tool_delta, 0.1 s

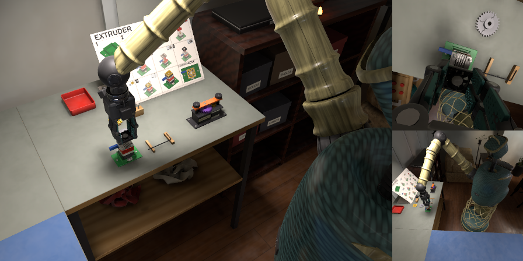R -208 772 804, 1 100 -1, 83 0 56, 39. Base. Camera 895, 2 68 73, 100 -2 0

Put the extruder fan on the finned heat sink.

R508500503501501500490 B500500500
